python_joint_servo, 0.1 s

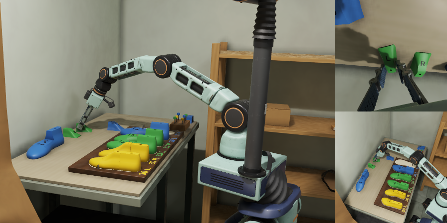R joints 1 60 -4 47 21 46 126, 834 18 51, 47 18 -86, -61 78 -17, 31. Torso joints 243. Base. Camera -472 1195 507, 55 -81 -22, -82 -57 3
arm.servo_j([0.017, 1.053, -0.075, 0.827, 0.369, 0.802, 2.198])
arm.gripper.move(0.031)
torso.move(0.243)
base.move(0.000, 0.000, 0.000)

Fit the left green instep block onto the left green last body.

arm.servo_j([0.014, 1.041, -0.082, 0.817, 0.366, 0.823, 2.207])
arm.gripper.move(0.001)
